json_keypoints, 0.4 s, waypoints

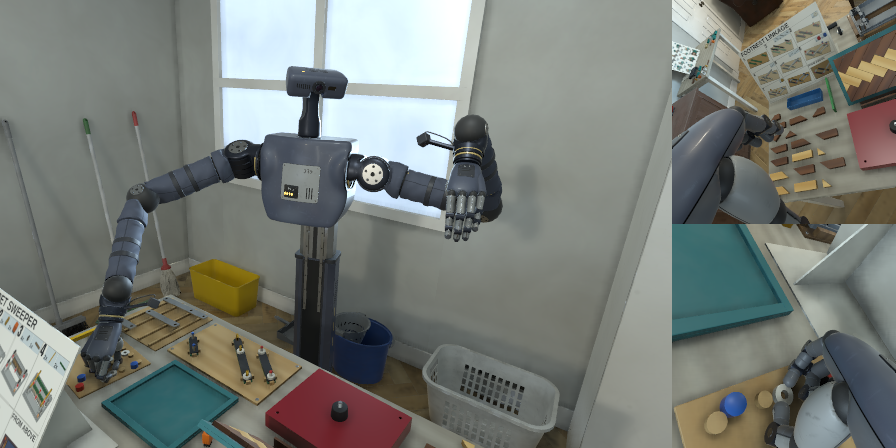R 583 -329 1, 0 -1 -100, 95 30 0, 7, tips 18 31 106, 18 62 107, 7 43 69, -10 40 61, -21 39 55. L 408 454 470, 0 0 -100, -100 0 0, 96, tips 15 12 123, 21 -106 124, 4 -106 125, -13 -107 122, -28 -104 102. Base. Camera 1260 415 718, -92 -24 -30, -27 96 6
{"right": {"points": [583.1, -328.3, 120.6, 570.0, -333.0, 0.6, 595.9, -324.9, 0.6], "thumb": [17.6, 30.6, 105.8], "index": [17.9, 62.0, 107.3], "middle": [6.7, 43.3, 68.9], "ring": [-9.8, 40.2, 61.1], "little": [-21.2, 39.0, 55.0]}, "left": {"points": [407.9, 454.1, 590.3, 349.9, 454.1, 470.3, 465.9, 454.0, 470.3], "thumb": [15.0, 12.0, 123.1], "index": [21.1, -105.7, 124.2], "middle": [4.0, -106.2, 125.3], "ring": [-12.6, -106.9, 121.5], "little": [-28.2, -104.4, 102.2]}, "base": [0.0, 0.0, 0.000]}

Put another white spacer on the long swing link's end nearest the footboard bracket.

{"right": {"points": [583.3, -328.5, 125.6, 572.2, -332.5, 5.7, 593.9, -325.7, 5.6], "thumb": [17.6, 33.2, 104.8], "index": [18.9, 58.0, 106.3], "middle": [6.7, 44.3, 65.0], "ring": [-9.7, 41.9, 57.6], "little": [-20.9, 40.0, 53.8]}, "left": {"points": [408.3, 454.0, 590.3, 350.3, 453.9, 470.3, 466.3, 453.9, 470.2]}, "base": [-0.1, 0.0, 0.000]}
